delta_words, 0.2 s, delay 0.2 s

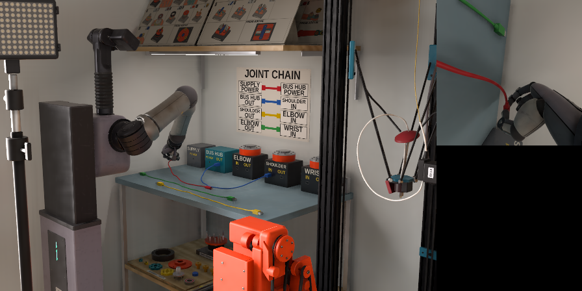R -203 486 2437, 34 72 60, -87 -1 50, 2, tips 14 28 90, 16 47 92, 6 38 52, -8 36 47. Base. Camera 1401, 0 17 99, 100 0 0

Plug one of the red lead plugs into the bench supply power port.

R right 21 down 11 away 49 tipaway 1 cw 14 tipright 1 close 2t501510495i501490495m500500500r500500500 B500500500
